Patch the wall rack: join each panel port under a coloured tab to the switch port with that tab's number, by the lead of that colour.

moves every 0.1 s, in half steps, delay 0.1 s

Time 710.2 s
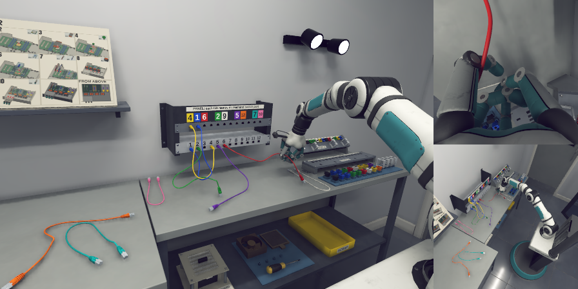C516 R585592506480595523575500566022t500481633i485504615m511516633r489516633l520508589e597511392

R481486469497496499500
R479492466499496498500
R478496464499494498500
R476496465
R478498467497496499500
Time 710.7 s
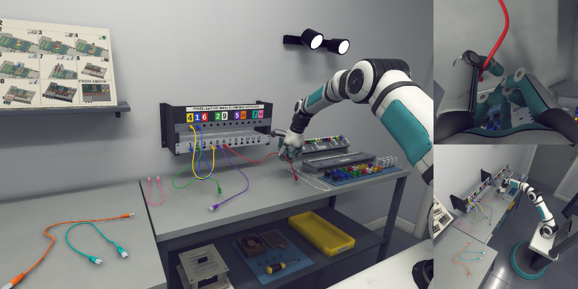C516 R580589498480596521572500569022t500481633i485504615m511516633r489516633l520508589e595502387

R478500467496496498500
R479504469496494498500
R476506472498496497500
R477514477497498495500
R478518481495498496500
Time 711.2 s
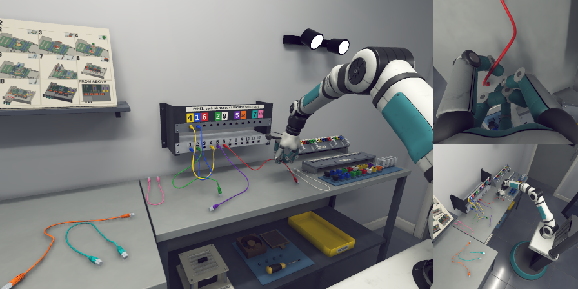C516 R575591491481597518570500572022t500481633i485504615m511516633r489516633l520508589e593496383

R482524488495498496500
R483524492495498496500
R485526496494500494500
R486528497496500493500
R486528500497500495500
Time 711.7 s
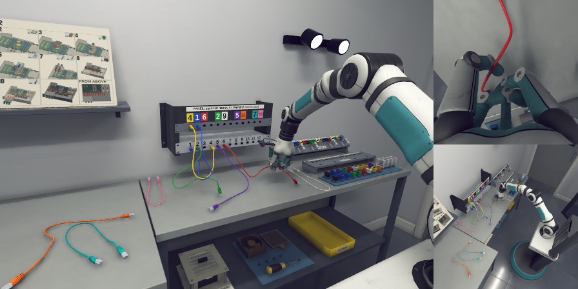C516 R569597488485598513569500573022t500481633i485504615m511516633r489516633l520508589e589499385

R484528498495500496500
R486526497495500496500
R486526497497500495500
R487526499497500495500
R487526499495500496500
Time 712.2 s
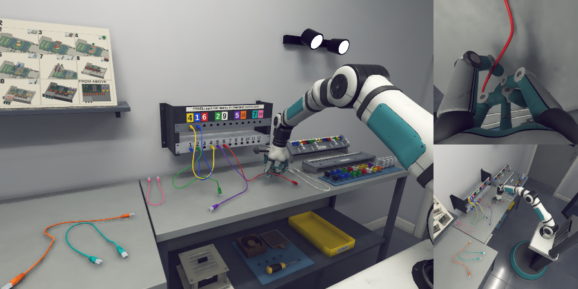C516 R565606488491599509569500573022t500481633i485504615m511516633r489516633l520508589e586505388

R492516498
R498504497499500498500
hold
R502498499
hold
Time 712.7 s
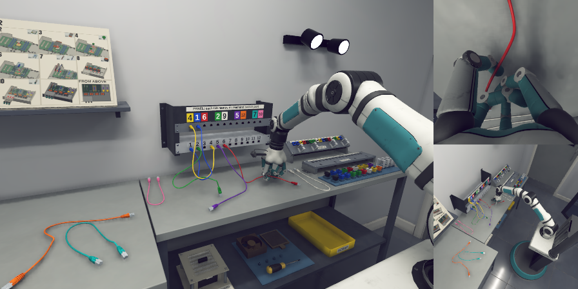C516 R564609488492599507569500573022t500481633i485504615m511516633r489516633l520508589e584508390

hold
hold
hold
hold
hold
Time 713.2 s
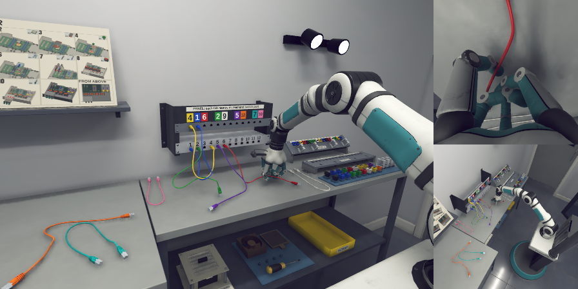C516 R564609488492599507569500573022t500481633i485504615m511516633r489516633l520508589e584508390

hold
hold
hold
hold
hold
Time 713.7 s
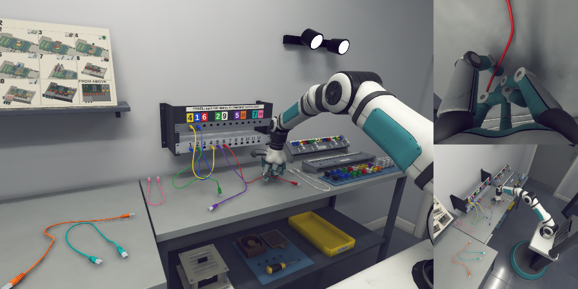C516 R564609488492599507569500573022t500481633i485504615m511516633r489516633l520508589e584508390

hold
hold
hold
hold
hold
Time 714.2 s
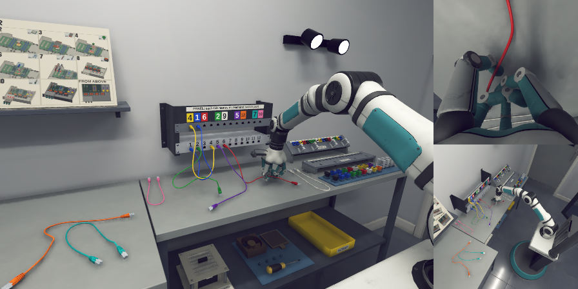C516 R564609488492599507569500573022t500481633i485504615m511516633r489516633l520508589e584508390

hold
hold
R500498493500486500500
R499500488499470498500
R498502487499464498500
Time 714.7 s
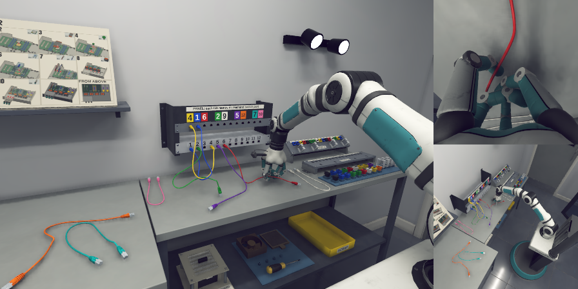C516 R564609487492599507566500575022t500481633i485504615m511516633r489516633l520508589e584508390

R498502487499464498500
R498500487499466498500
R498500487499466498500
R498502487499464498500
R498500487499468498500
